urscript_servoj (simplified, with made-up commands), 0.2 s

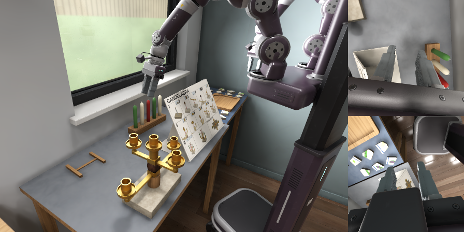R joints -15 -6 41 115 -1 31 95, 321 -121 321, 0 -1 -100, -98 -18 0, 40. L joints 44 26 33 82 -26 29 -108, 361 547 280, -1 29 -96, 100 8 2, 37. Torso joints 827. Base. Camera -378 936 582, 73 -52 -44, -57 -82 5
right: servoj([-0.2551, -0.1096, 0.7078, 2.0089, -0.0103, 0.5357, 1.6533])
right: rq_move(146)
left: servoj([0.7698, 0.4523, 0.5826, 1.4308, -0.4529, 0.5131, -1.8839])
left: rq_move(153)
set_torso([0.827])
set_base([0.000, 0.000, 0.0000])

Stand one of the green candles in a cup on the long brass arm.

right: servoj([-0.2546, -0.1084, 0.7076, 2.0077, -0.0092, 0.5369, 1.6521])
left: servoj([0.6896, 0.5808, 0.5519, 1.2975, -0.4939, 0.5530, -1.8154])
